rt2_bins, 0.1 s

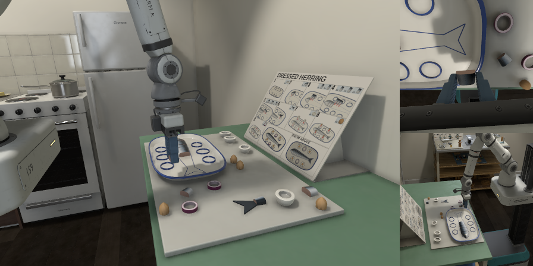R 448 94 84, 1 0 -100, 5 -100 0, 32. Camera 350 -506 327, 27 92 -29, 95 -29 -4

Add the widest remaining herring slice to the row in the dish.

0 134 140 128 128 128 165 182
